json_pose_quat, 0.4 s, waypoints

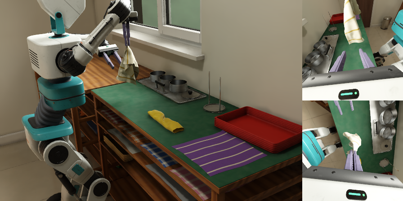R 428 -28 336, -3 -7 -100, 92 -40 0, 2. L 442 162 170, 3 -85 -53, -100 -4 0, 54. Base. Camera -401 -1705 702, 46 81 -35, 86 -51 -5
{"right": {"position": [0.428, -0.028, 0.336], "rotation": [0.022, 0.837, 0.547, -0.030], "gripper": 0.002}, "left": {"position": [0.442, 0.162, 0.170], "rotation": [0.339, 0.629, -0.606, 0.349], "gripper": 0.054}, "base": [0.000, 0.000, 0.000]}

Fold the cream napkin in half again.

{"right": {"position": [0.428, -0.029, 0.336], "rotation": [0.020, 0.880, 0.473, -0.033], "gripper": 0.000}, "left": {"position": [0.441, 0.154, 0.171], "rotation": [0.335, 0.637, -0.594, 0.360]}}
